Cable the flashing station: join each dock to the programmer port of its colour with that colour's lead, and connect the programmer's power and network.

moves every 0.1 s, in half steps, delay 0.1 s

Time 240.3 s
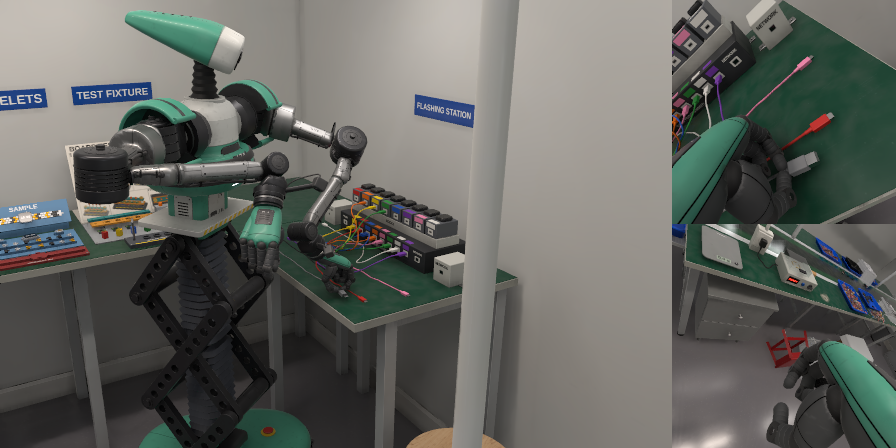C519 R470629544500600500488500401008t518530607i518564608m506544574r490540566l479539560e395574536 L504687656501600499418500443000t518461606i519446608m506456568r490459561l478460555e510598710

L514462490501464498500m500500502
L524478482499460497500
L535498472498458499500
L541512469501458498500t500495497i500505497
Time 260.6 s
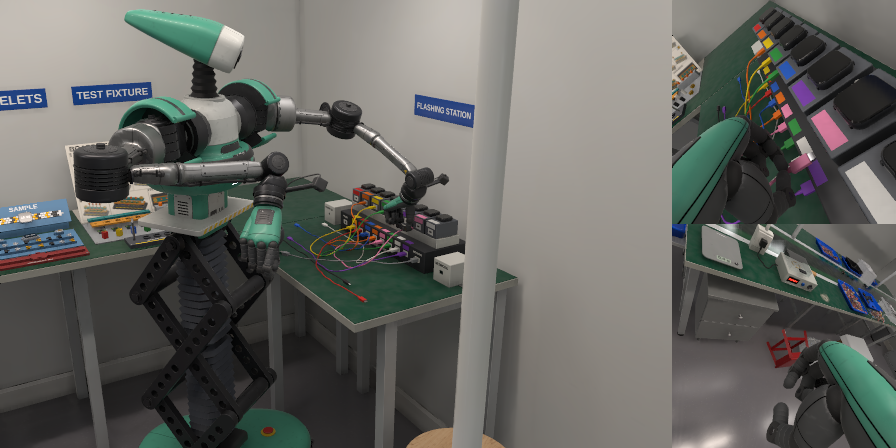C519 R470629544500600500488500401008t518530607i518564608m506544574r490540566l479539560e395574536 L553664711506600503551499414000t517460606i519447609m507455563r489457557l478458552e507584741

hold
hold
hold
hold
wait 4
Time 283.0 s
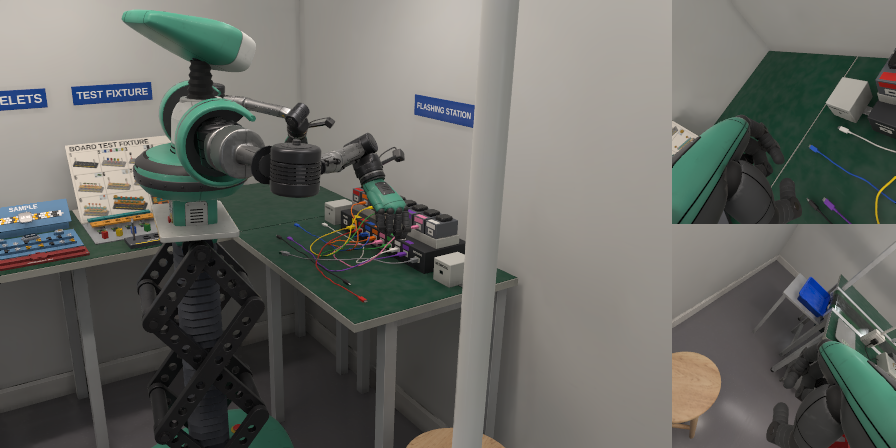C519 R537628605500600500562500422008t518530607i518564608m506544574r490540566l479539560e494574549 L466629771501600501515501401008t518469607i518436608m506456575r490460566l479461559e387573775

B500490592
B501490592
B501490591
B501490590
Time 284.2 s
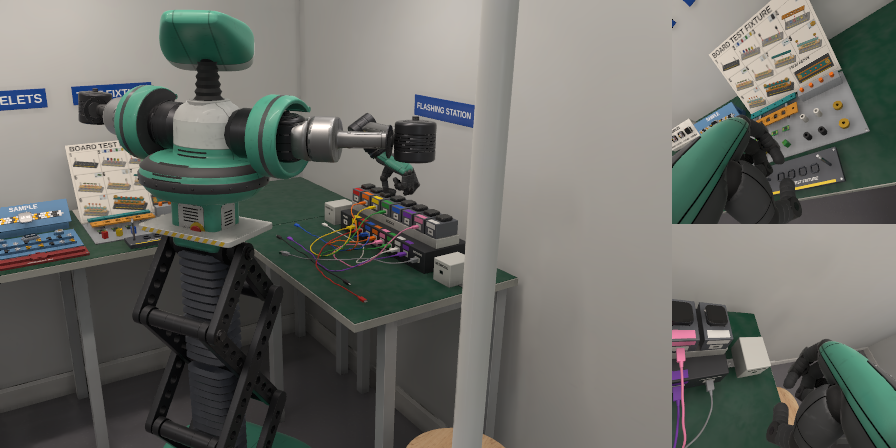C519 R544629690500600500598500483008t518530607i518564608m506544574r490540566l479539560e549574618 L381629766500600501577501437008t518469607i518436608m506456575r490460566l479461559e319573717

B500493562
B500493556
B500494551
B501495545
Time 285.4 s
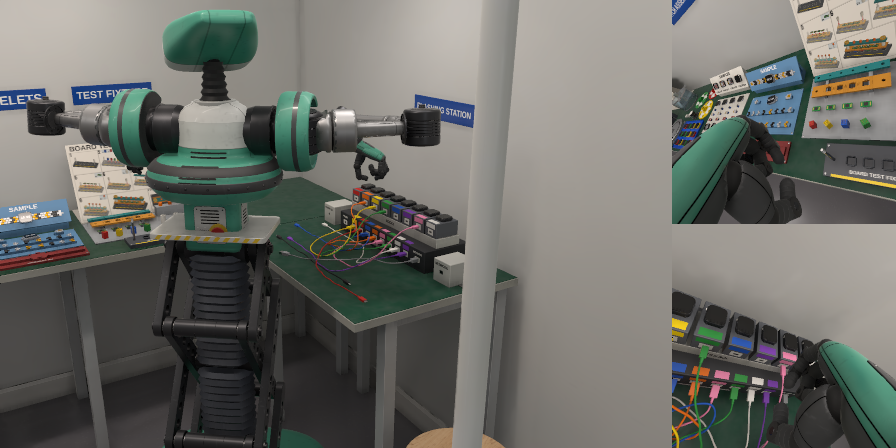C519 R528629724500600500599500514008t518530607i518564608m506544574r490540566l479539560e555574654 L349629745500600501593501464008t518469607i518436608m506456575r490460566l479461559e307573683

hold
hold
R488510500500496500500
R471522500500490500500
R447540501500480500500
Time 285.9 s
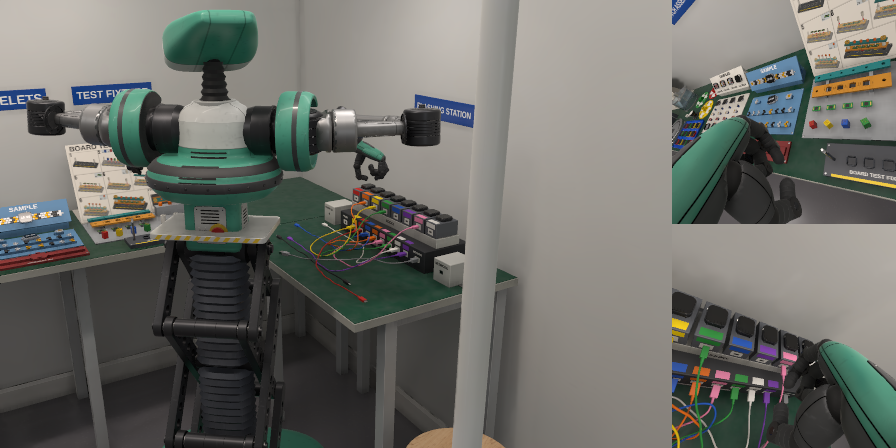C519 R527630724500600500599500516008t518530607i518564608m506544574r490540566l479539560e555574655 L349629745500600501593501464008t518469607i518436608m506456575r490460566l479461559e307573683

R430554502500474500500
R415566502500468500500
R408572503500466500500
R406574501500464500500
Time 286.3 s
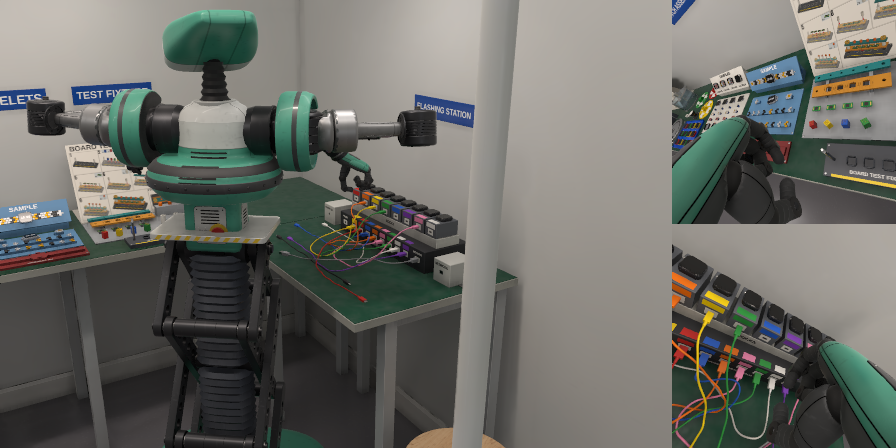C519 R509643725501600500593499537008t518530607i518564608m506544574r490540566l479539560e552578665 L349629745500600501593501464008t518469607i518436608m506456575r490460566l479461559e307573683

R406574501502464501500
R406574501501464503500e461528568
R406574501499466502500
R405572503500466500500
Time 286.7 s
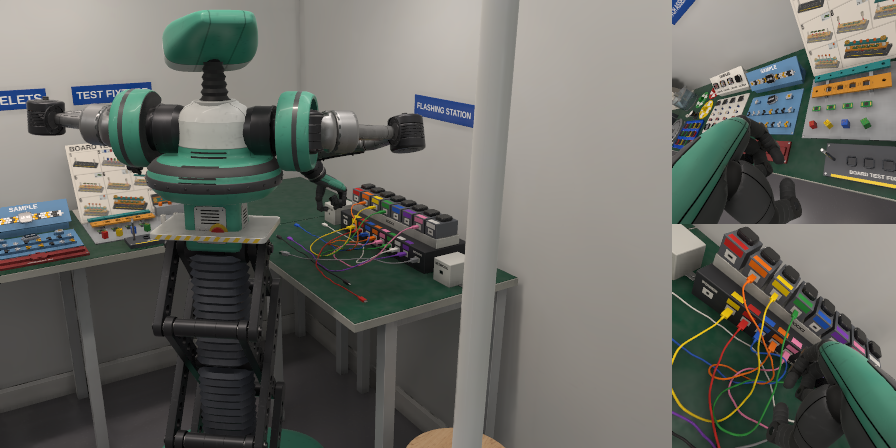C519 R493657725500600500582500557008t518530607i518564608m506544574r490540566l479539560e544584679 L349629745499600501593501464008t518469607i518436608m506456575r490460566l479461559e307573683

R408572503502464501500
R415574502502464501500
R429574499499466502500
R451570499499468502500
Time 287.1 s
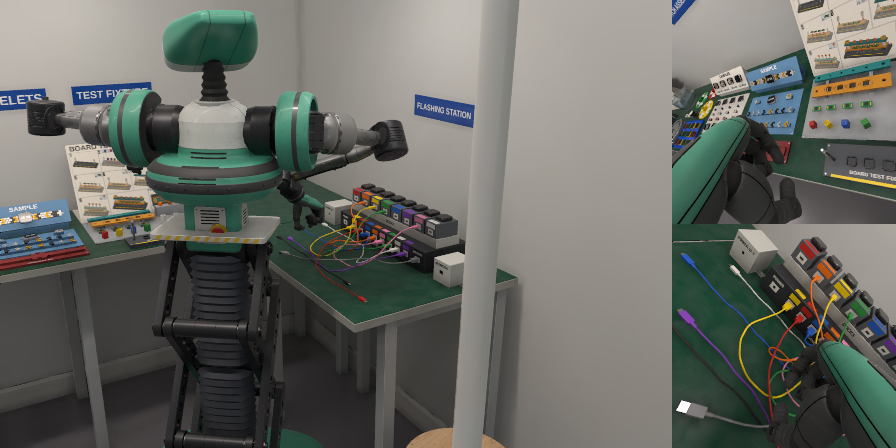C519 R474672726500600500566500575008t518530607i518564608m506544574r490540566l479539560e533593690 L349629745500600501593501464008t518469607i518436608m506456575r490460566l479461559e307573683

R473564502502470501500
R490550501502476501500t500501500
R498534499500484500500
R500516500500492500500
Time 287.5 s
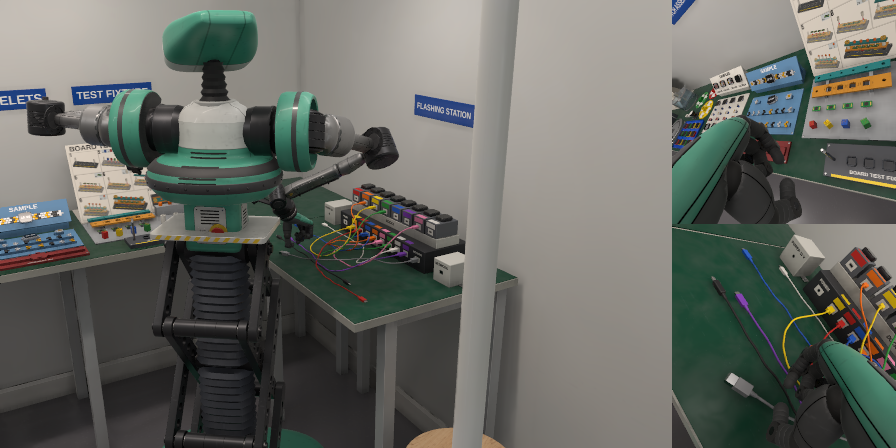C519 R469684726500600500550500586008t518531607i518564608m506544574r490540566l479539560e531596691 L349629745500600501593501464008t518469607i518436608m506456575r490460566l479461559e307573683

hold
hold
hold
hold
R494508506500504500500
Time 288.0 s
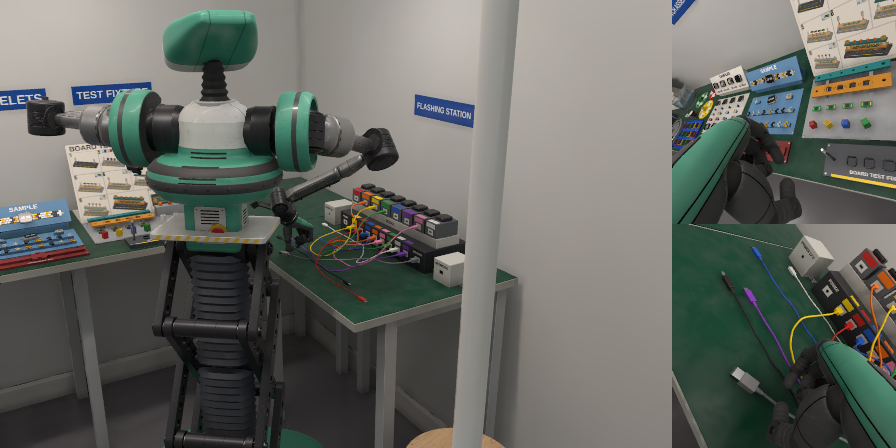C519 R469685726500600500549500587007t518531607i518564608m506544574r490540566l479539560e531597691 L349629745500600501593501464008t518469607i518436608m506456575r490460566l479461559e307573683

R487518513502510501500
R481528514502512501500
R482532512500510500500
R490528508500506500500
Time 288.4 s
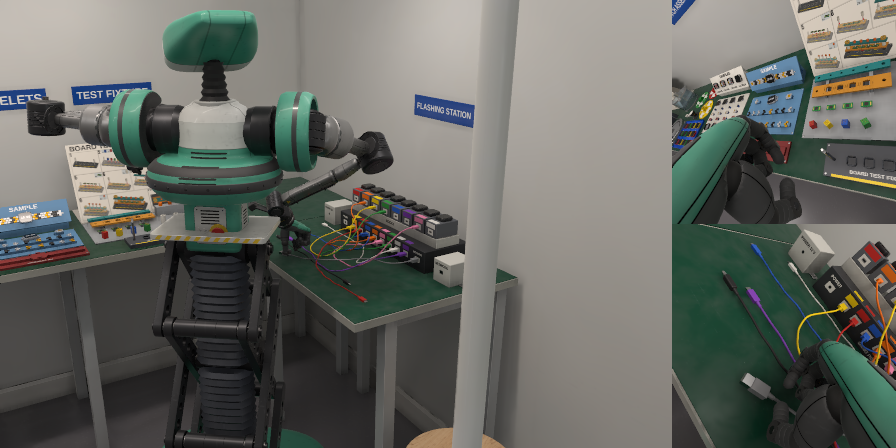C519 R466691729500600500555500584007t518531607i518564608m506544574r490540566l479539560e526601694 L349629745500600501593501464008t518469607i518436608m506456575r490460566l479461559e307573683

R498520503
R500510500
hold
hold
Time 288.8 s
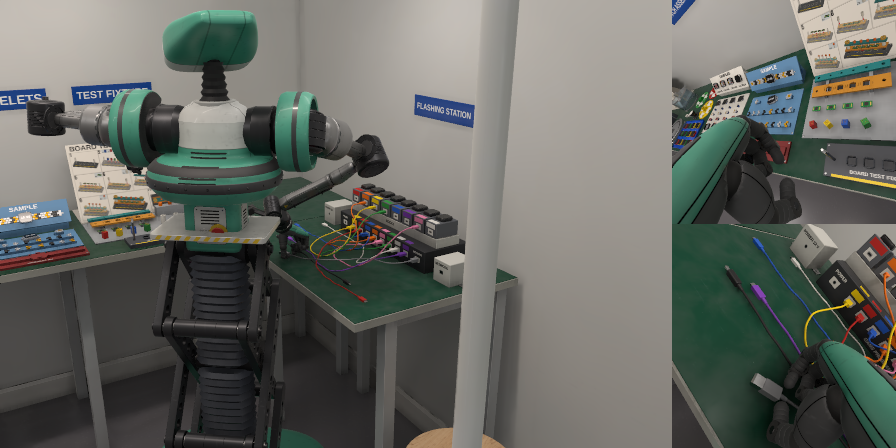C519 R466693729500600501555499583007t518531606i518564607m506544574r490540566l479539560e524602694 L349629745500600501593501464008t518469607i518436608m506456575r490460566l479461559e307573683

hold
Rt500504500i501495500
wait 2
Ri500496501
Rt500502500i500496501
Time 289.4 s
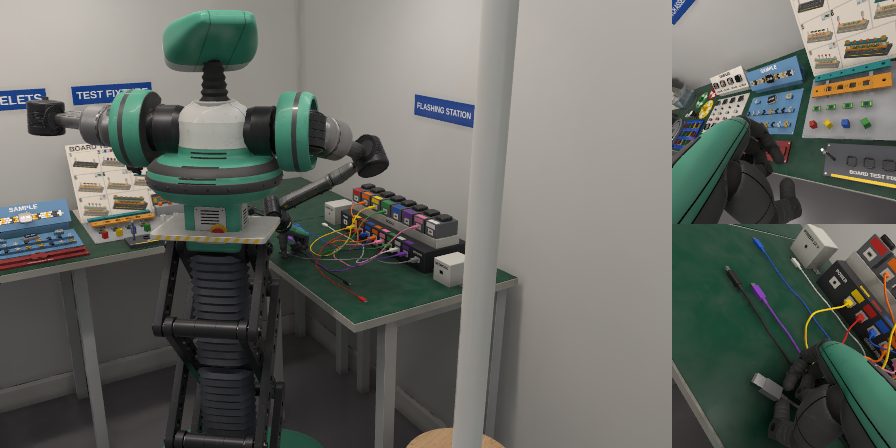C519 R466693729500600501555499583002t518534606i519560607m506544574r490540566l479539560e524602694 L349629745500600501593501464008t518469607i518436608m506456575r490460566l479461559e307573683

Rt500502500i500496500
R500504496497500501500t500502500i501495500
Rt500503500
Ri500495500
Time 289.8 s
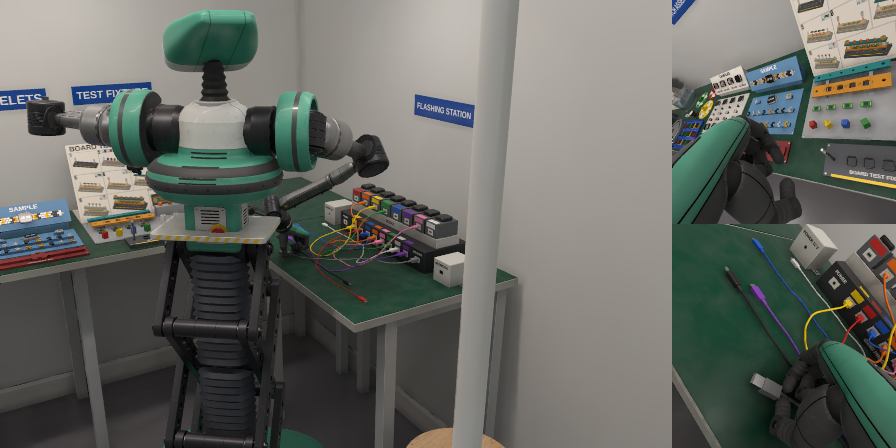C519 R466692730500600501556500583000t518537606i519556608m506544574r490540566l479539560e524602694 L349629745500600501593501464008t518469607i518436608m506456575r490460566l479461559e307573683

Rt500503500i500495500
Rt500502498i500496498r500500499l500500499
Rt502512492i503487492m500500497r500500497l500500498
Rt503520486i505480486l500500497
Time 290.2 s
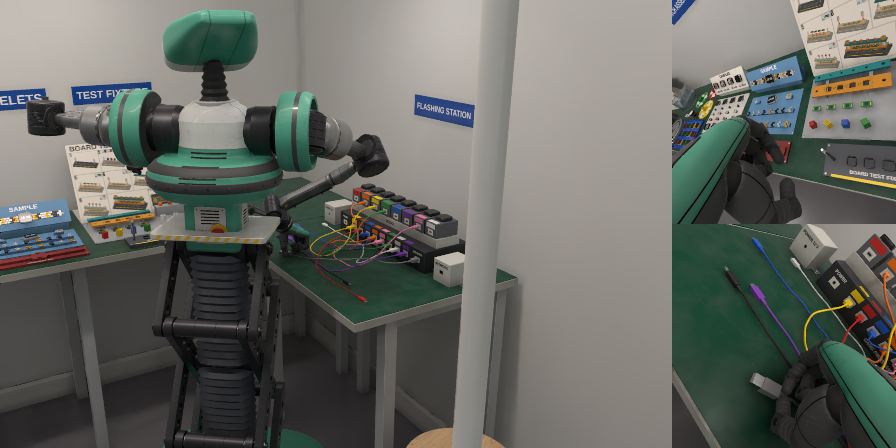C519 R466692729500600501555500583000t518538606i519554607m507544574r490540566l479539559e524602694 L349629745500600501593501464008t518469607i518436608m506456575r490460566l479461559e307573683

Rt503522484i505479484m500500497r500500497
Rt503521485i504480485m500500497r500500497l501500498
Rt503519487i504482487m500500497r500500497l501501498
Rt503516490i504484489m500500497r500500497l501501498
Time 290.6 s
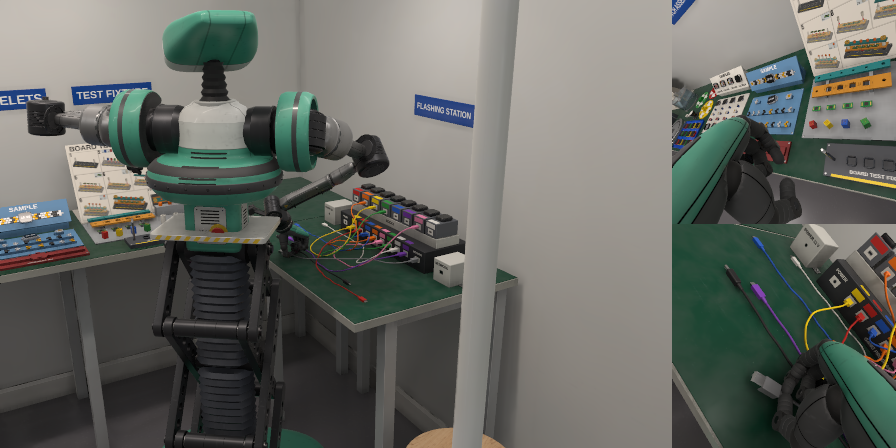C519 R466693729500600500555500583000t517540604i519552606m507544570r490540562l479540556e524602694 L349629745500600501593501464008t518469607i518436608m506456575r490460566l479461559e307573683

Rt503514492i503486491m500500497r500500497l500500498
Rt502511494i502488493m500500497r500501498l500500498
R499500497t502508496i502491495
R499496497t501505498i501494497m500500501r499502500
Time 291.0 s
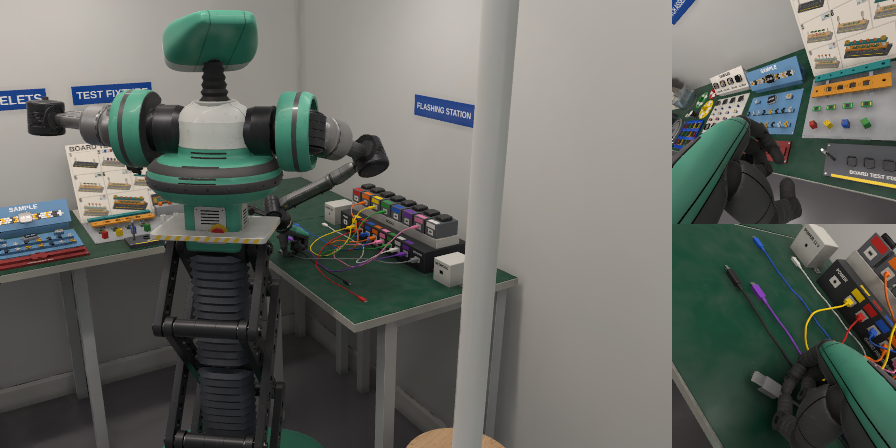C519 R466693729500600500555500583000t517540605i519553607m507544566r490540559l479540554e524602694 L349629745500600501593501464008t518469607i518436608m506456575r490460566l479461559e307573683

R499484497500504500500t501502499i501496498m500500502r499501501l500500501
R500468500500510500500t501502499i501496498m500500503r500500502l500500502
R504452498500518500500m500500503r500500502
R510442492501526498500
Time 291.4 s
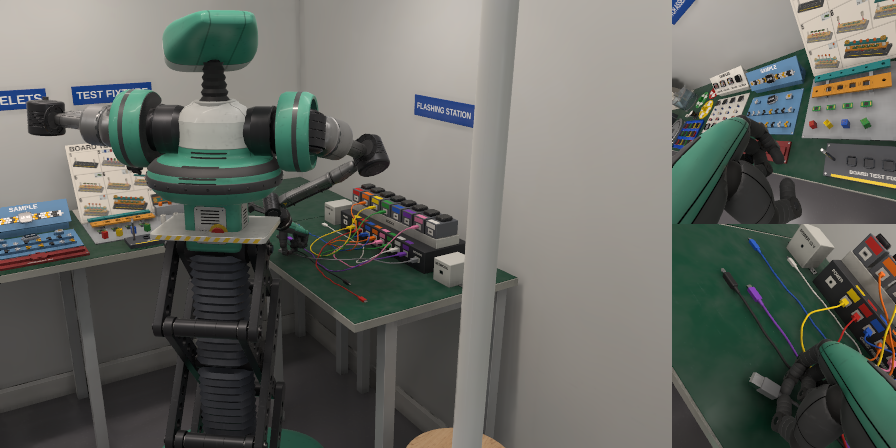C519 R466688729499600500559500581000t518539606i520553608m507544568r490541560l478540555e525600694 L349629745500600501593501464008t518469607i518436608m506456575r490460566l479461559e307573683

R521442485501532498500t500504498m499500500
R536452473500538500500t501505498i501495498m500500499e518476495
R553468463502540501500t501506497i501494497e524474489
R564478453503542499500
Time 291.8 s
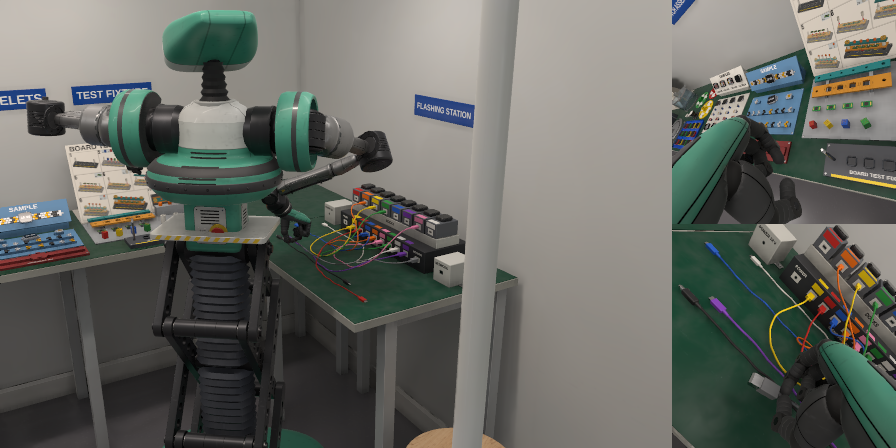C519 R472677724499600502579499562000t518539606i520553608m507544569r490541561l478540555e529596693 L349629745500600501593501464008t518469607i518436608m506456575r490460566l479461559e307573683

R571488448501542498500t501507496i501493495
R574488448500542500500t501508496i501492495
R572490447500542500500t501509496
R572490447500542500500t501509495i500491494
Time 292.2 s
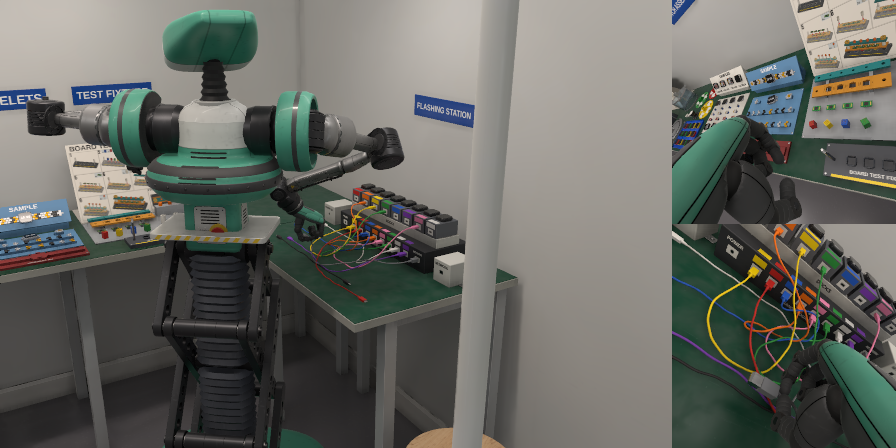C519 R487674713500600503593499536000t518539606i522552608m507544569r490541561l478540555e538595684 L349629745500600501593501464008t518469607i518436608m506456575r490460566l479461559e307573683

R571488448501540498500t500510495r500500499
R571488448501540498500t501510494i500490493m500500499
R572488447500542500500t502511494i502489493l501500499
R574488448500542500500m500501499r500500499
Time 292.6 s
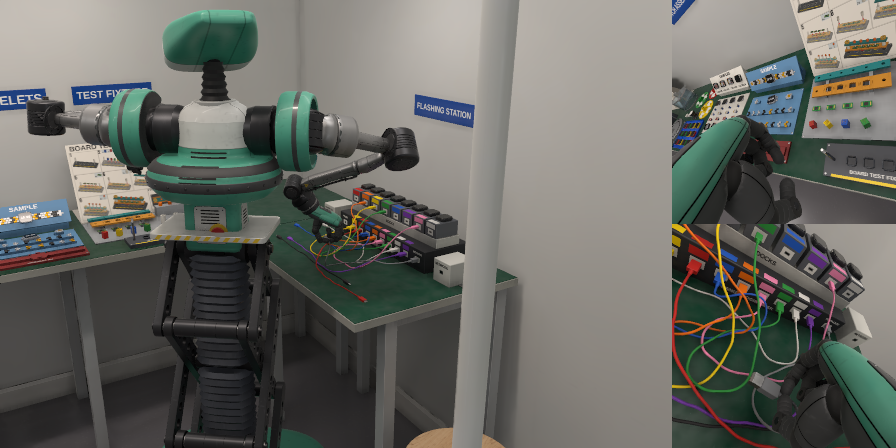C519 R502672703501600504600499508000t517539606i520553608m507544568r490541560l479540555e547592671 L349629745500600501593501464008t518469607i518436608m506456575r490460566l479461559e307573683

R571488448501540498500m500501498r500501498l500501498
R571490448501540498500i501489493m500500497r500501497l500501498
R571488448500542500500m500500497l500501498
R572488447502542501500m500500497r500501498l500501498
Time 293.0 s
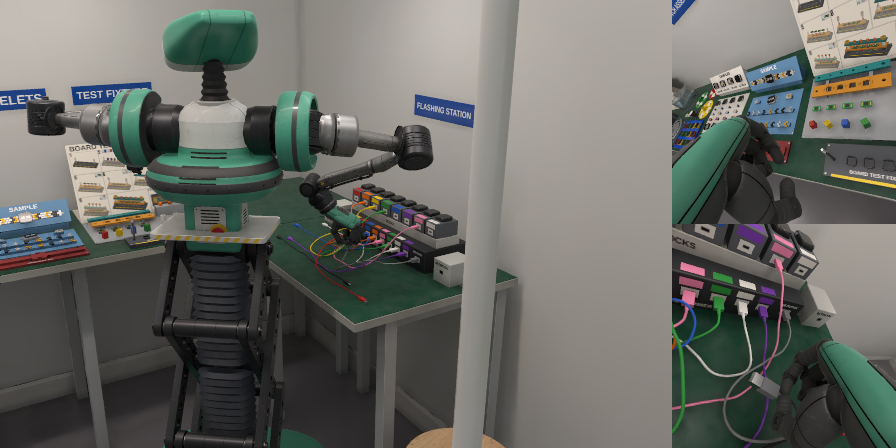C519 R515670693502600504598498483000t517539606i520552608m507544565r490542558l478541553e554587655 L349629745500600501593501464008t518469607i518436608m506456575r490460566l479461559e307573683

R571490448503542499500
R571492448501542498500
R571496448500542500500
R570504450500540500500
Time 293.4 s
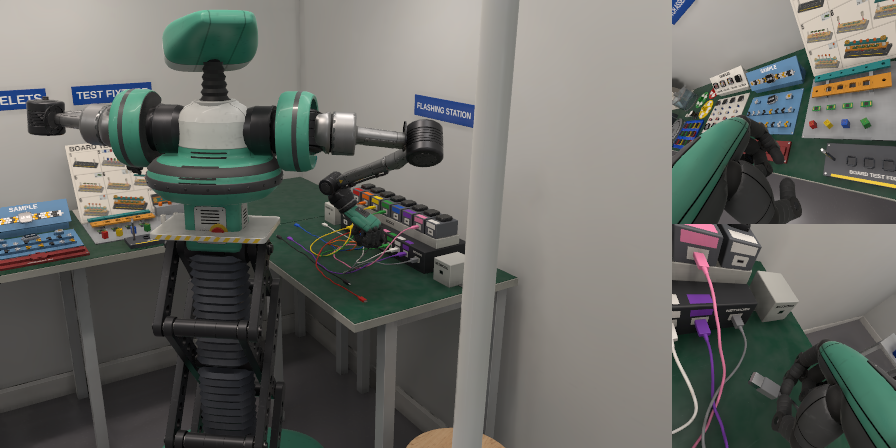C519 R529668682503600504589499454000t517539606i520553608m507544563r490543557l478542551e556580639 L349629745500600501593501464008t518469607i518436608m506456575r490460566l479461559e307573683

R570516450501540498500
R569524452501540498500
R569528452500542500500
R568530453502540501500
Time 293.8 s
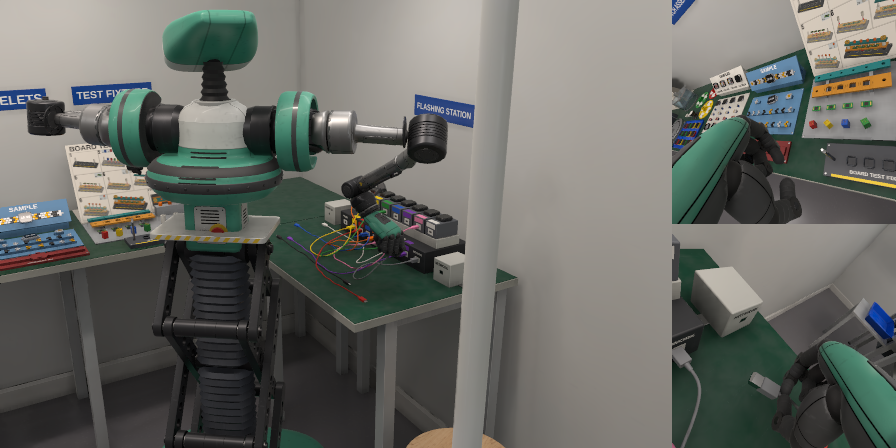C519 R545672671505600504570499428000t517539606i520553608m507544563r490543557l478542551e556576628 L349629745500600501593501464008t518469607i518436608m506456575r490460566l479461559e307573683

R565532461502536501500m500501500r500500499
R561534472500530500500t502514492i502487491
R554534490500520500500t503516490i503485489
R546532506501510498500m500500499
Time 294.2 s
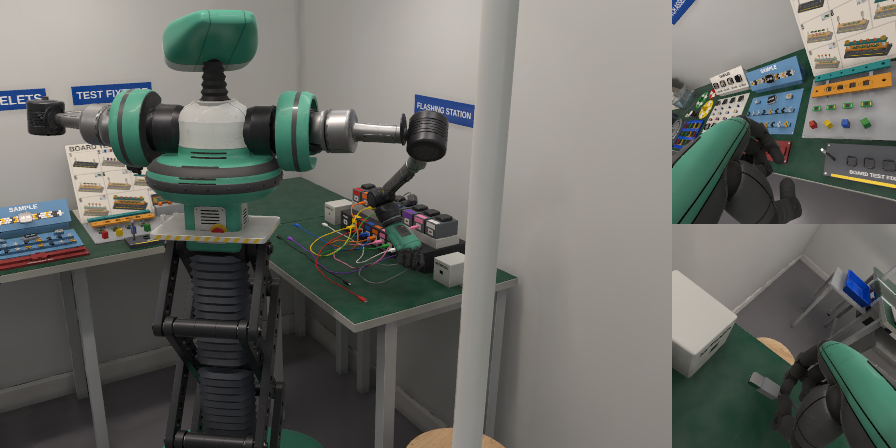C519 R556679665505600504554500416000t517540606i520553608m507545563r490543556l478542551e555575626 L349629745500600501593501464008t518469607i518436608m506456575r490460566l479461559e307573683

R536528514
R525520513t503518488i504483487
R513512509500500500500t503514491i503486490r499501499l500500499
Rt502511494i502489493
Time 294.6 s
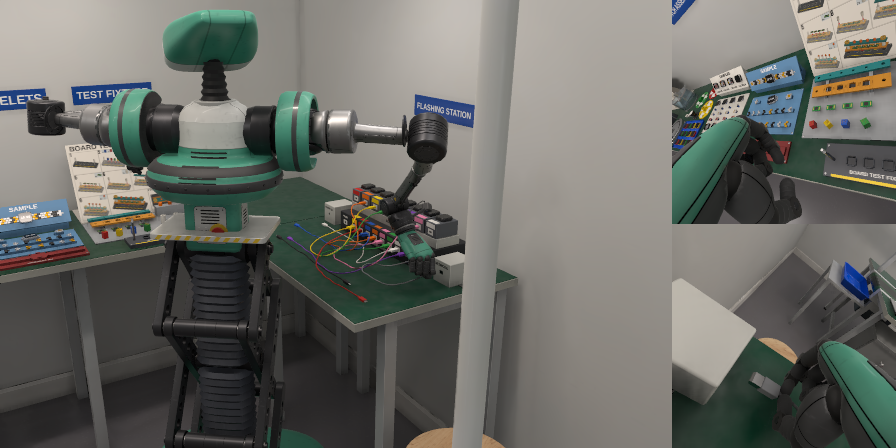C519 R563684667506600504552500414000t517540606i519553608m507545562r490543556l478542551e556577630 L349629745500600501593501464008t518469607i518436608m506456575r490460566l479461559e307573683

hold
hold
hold
R505498503496504507500
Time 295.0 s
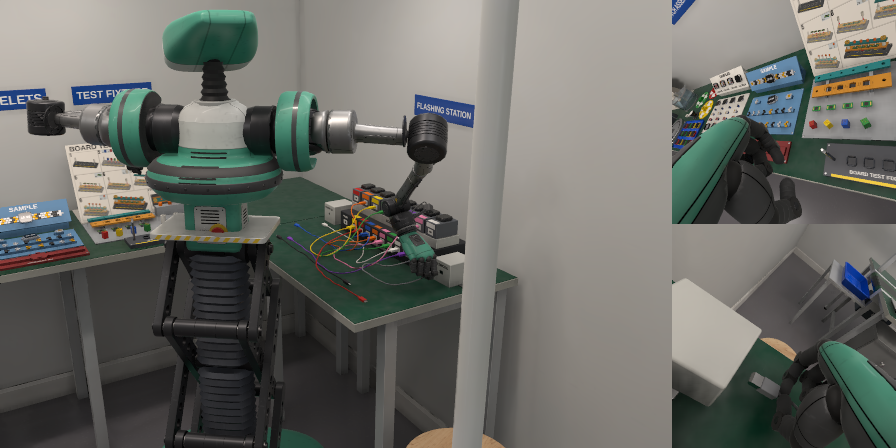C519 R563684667506600504552500414000t517540606i520553608m507545562r489543555l478542550e556577630 L349629745500600501593501464008t518469607i518436608m506456575r490460566l479461559e307573683

R510498507490508512500
R513498509490508512500
R513498509492504509500
R512498508497502505500
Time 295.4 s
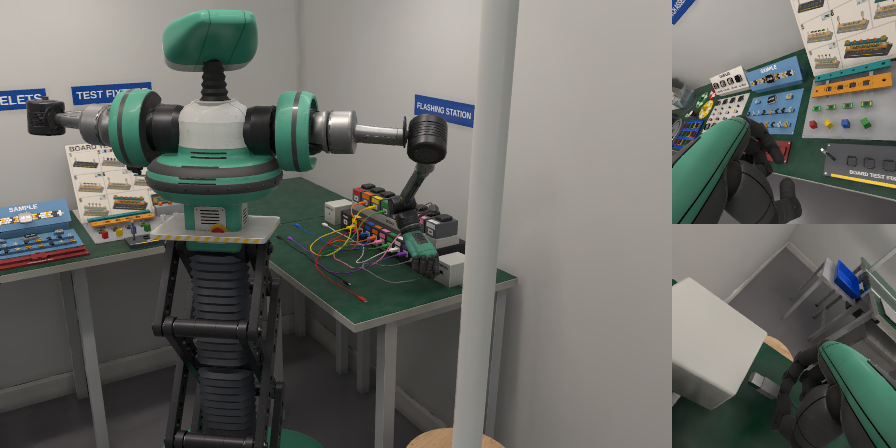C519 R565684668499600498548499412000t517540606i520553608m507545562r489543555l478542550e556578632 L349629745500600501593501464008t518469607i518436608m506456575r490460566l479461559e307573683

R510498507
R510498507
R510498507
R508500505
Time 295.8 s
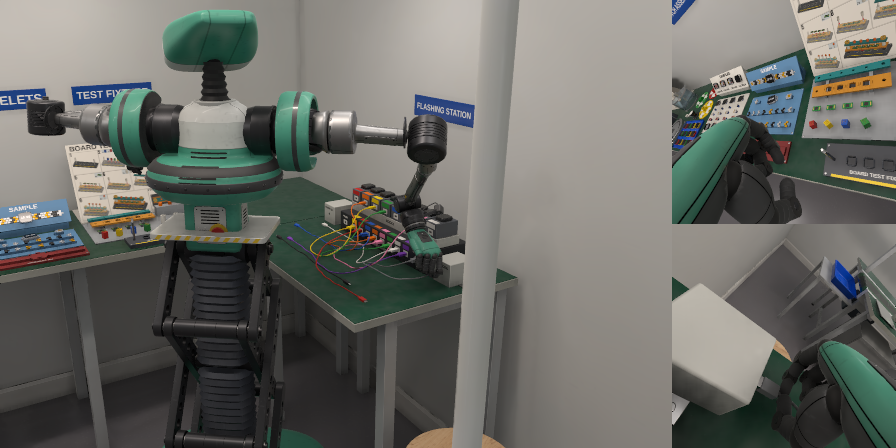C519 R567684670497600497547499412000t517540606i520553608m507545562r489543555l478542550e556578633 L349629745500600501593501464008t518469607i518436608m506456575r490460566l479461559e307573683

R507500504t502513492i502487491m500500501l501500501
Rt502515490i502485489r500500501
Rt503517489i503483488
R503500502t503519487i504481486
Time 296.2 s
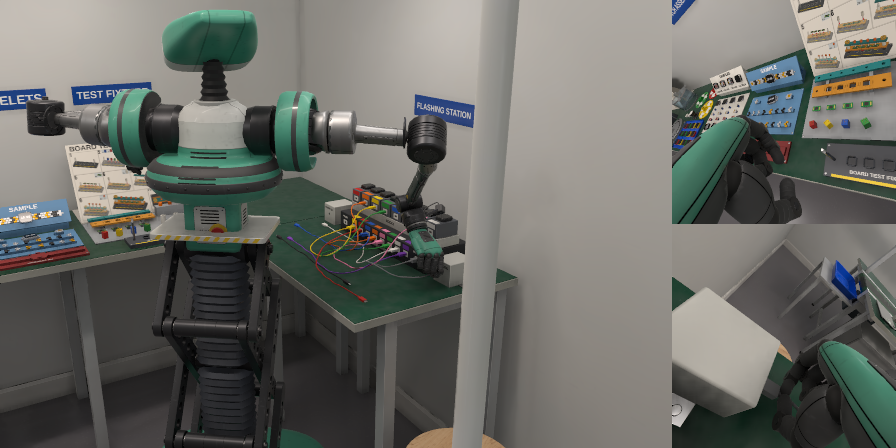C519 R568684670497600497547499412000t517540606i519553608m507545563r490543556l478542551e556578634 L349629745500600501593501464008t518469607i518436608m506456575r490460566l479461559e307573683

Rt504521485i505480484
Rt504524482i505478481
R505498503
R507498504
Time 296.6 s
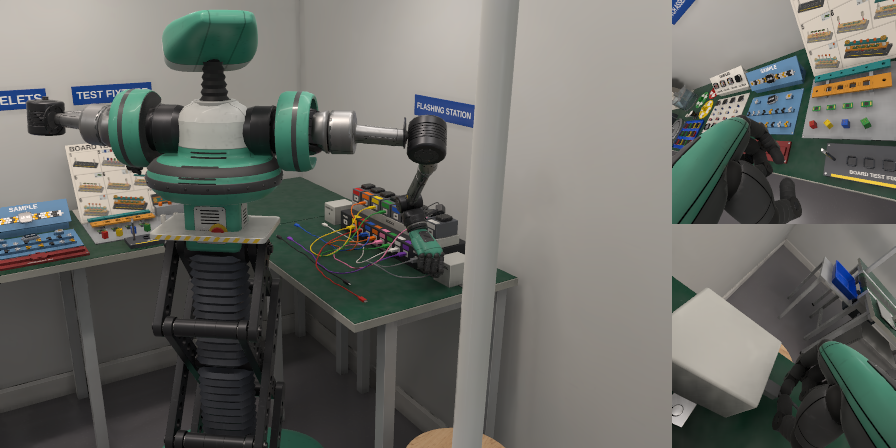C519 R568684670497600497547499412000t517540606i519553608m507545563r490543556l478542551e556578634 L349629745500600501593501464008t518469607i518436608m506456575r490460566l479461559e307573683

R510500507
R513500509
R514500511
R516498513
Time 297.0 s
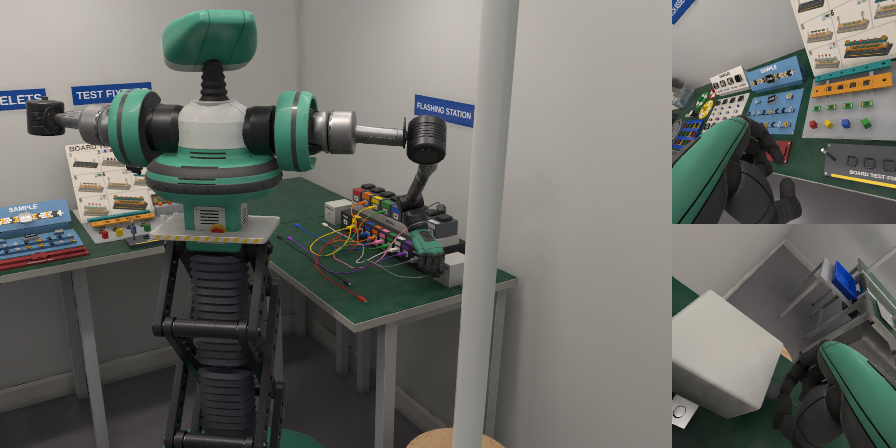C519 R569684671497600497547499412000t517540606i519553609m507545563r490543556l478542551e556579635 L349629745500600501593501464008t518469607i518436608m506456575r490460566l479461559e307573683

R514500511
R512500510
hold
hold
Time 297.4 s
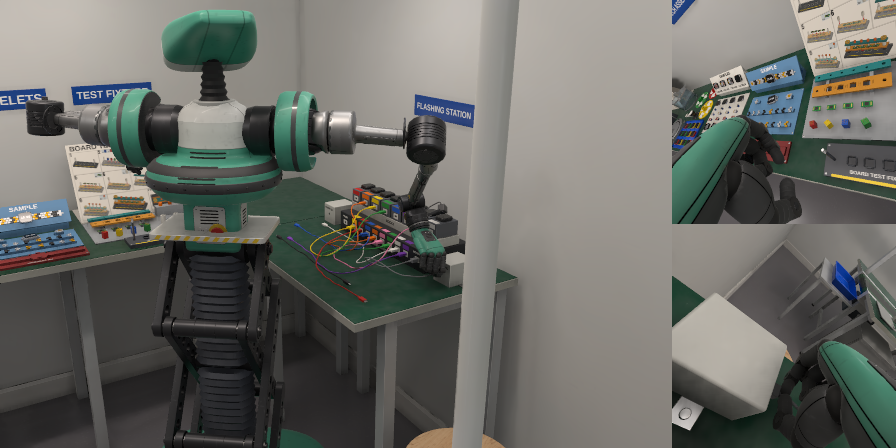C519 R570684671497600497547499412000t517541606i519553609m507545563r490543556l478542551e556579635 L349629745500600501593501464008t518469607i518436608m506456575r490460566l479461559e307573683

hold
R514498511
R517498514
hold
hold
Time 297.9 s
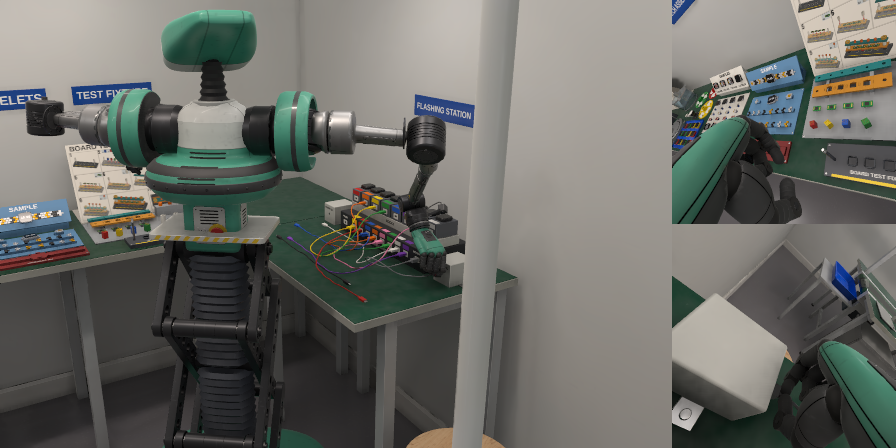C519 R570684671497600497547499412000t516541607i519553609m507545563r490543556l478542551e556579635 L349629745500600501593500464008t518469607i518436608m506456575r490460566l479461559e307573683

Rt506523482i506476480
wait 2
Rt505521484i505479482
R516500513t503510494i502490491m500501503r500499502l500499501
R512500510t502496499i500505497m500499506r500498505l501499504
R511500509t501490500i498510499m500497509r500498505l501498505
